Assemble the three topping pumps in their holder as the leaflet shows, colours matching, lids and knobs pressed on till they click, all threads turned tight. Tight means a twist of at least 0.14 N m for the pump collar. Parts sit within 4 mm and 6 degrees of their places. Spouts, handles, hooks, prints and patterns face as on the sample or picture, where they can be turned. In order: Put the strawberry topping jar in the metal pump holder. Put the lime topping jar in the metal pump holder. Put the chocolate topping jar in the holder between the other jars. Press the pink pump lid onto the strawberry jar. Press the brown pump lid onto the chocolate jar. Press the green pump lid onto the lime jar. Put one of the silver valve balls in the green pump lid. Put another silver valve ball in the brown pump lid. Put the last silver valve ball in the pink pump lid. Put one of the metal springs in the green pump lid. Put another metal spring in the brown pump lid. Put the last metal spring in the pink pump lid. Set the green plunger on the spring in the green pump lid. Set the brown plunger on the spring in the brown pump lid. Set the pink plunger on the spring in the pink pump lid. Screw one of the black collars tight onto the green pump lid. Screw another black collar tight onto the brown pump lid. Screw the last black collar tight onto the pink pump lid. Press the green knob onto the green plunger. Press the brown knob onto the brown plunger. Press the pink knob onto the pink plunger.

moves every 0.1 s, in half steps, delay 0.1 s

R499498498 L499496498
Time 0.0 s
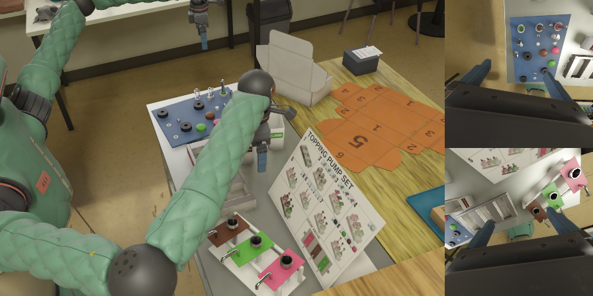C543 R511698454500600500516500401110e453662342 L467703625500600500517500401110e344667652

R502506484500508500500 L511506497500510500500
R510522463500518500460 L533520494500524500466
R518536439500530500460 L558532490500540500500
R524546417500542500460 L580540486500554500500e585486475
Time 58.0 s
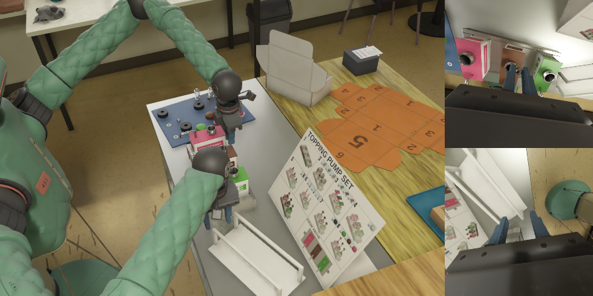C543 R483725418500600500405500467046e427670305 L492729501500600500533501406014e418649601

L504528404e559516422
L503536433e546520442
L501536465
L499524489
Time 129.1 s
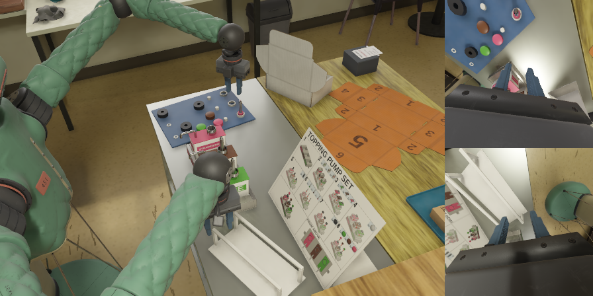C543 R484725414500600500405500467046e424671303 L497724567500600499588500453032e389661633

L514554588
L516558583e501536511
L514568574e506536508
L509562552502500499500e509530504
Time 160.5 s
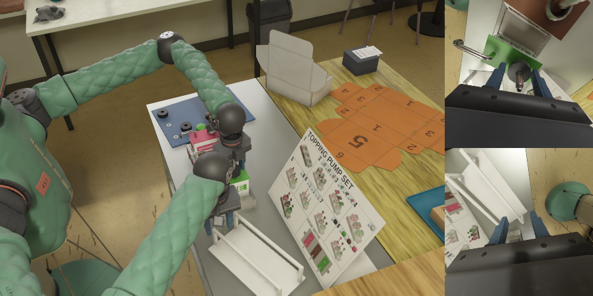C543 R484725414500600500405500467046e424671303 L494740480500600500583500556053e437689592

L498496501500414500500e504496493
L498496501500394500500
L498496501501390498500e501490496
L497500503500388500500
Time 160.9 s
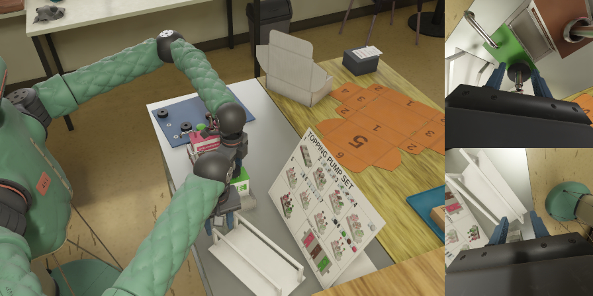C543 R484725414500600500406500467046e424671303 L494740480500600500544500590053e437687592

L498496501500390500500e502488494
L498496501500390500500
L498496501500390500500
L498498501500390500500e504494491
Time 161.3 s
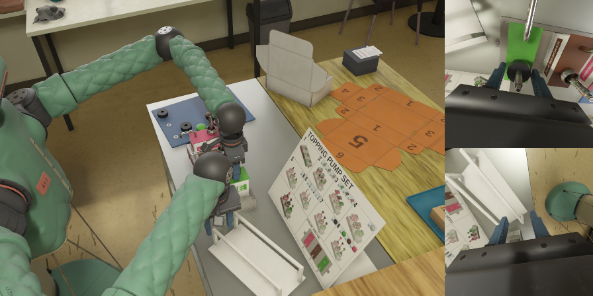C543 R484725414500600500406500467046e424671303 L494740480500600500464500593053e436684592

L498496501500390500500
L498496501500390500500e503486490
L498498501500390500500
L498496501500392500500e503486490
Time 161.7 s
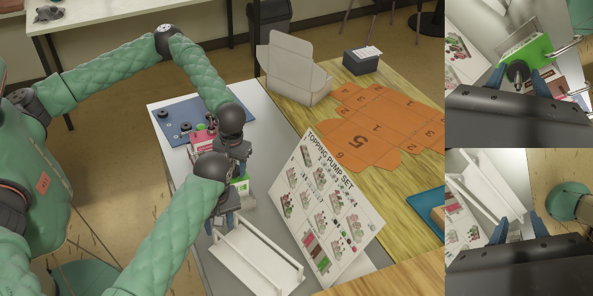C543 R484725414500600500405500467046e424671303 L494740480500600500407500537053e436681592

L498496501500390500500
L498496501500390500500e503486490
L498498501500390500500
L498496501500392500500e503486488
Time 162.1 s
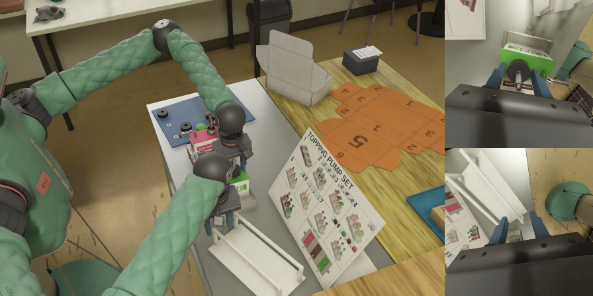C543 R484725414500600500405500467046e424671303 L494740480500600500409500458053e435676592

L498496501500390500500
L498496501500388500500e503484488
L498498501500390500500
L498496501500390500500e501482488
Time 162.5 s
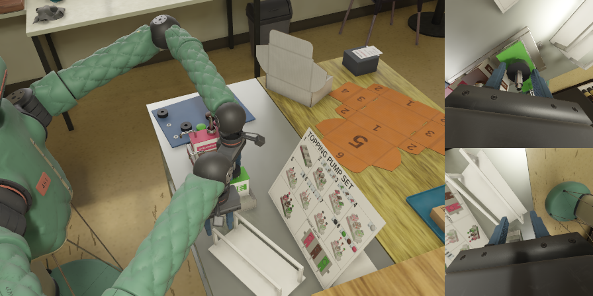C543 R484725414500600500406500467046e424671303 L494740480500600500458500409053e434672591

L498496501500392500500
L498496501500392500500e502482486
L498496501500388500500
L498498501501388498500e502478486
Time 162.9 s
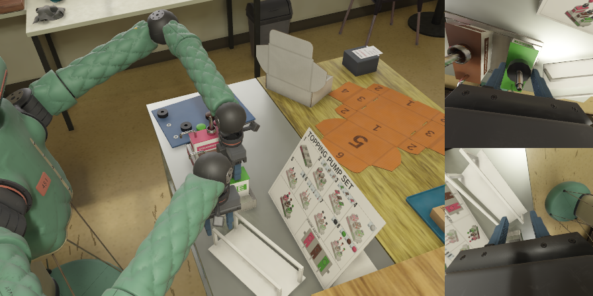C543 R484725414500600500405500467046e424671303 L494740480500600500546500411053e433666589

L498496501501388498500
L498496501500384500500e501474482
L498498501500384500489
L498496501500416500500
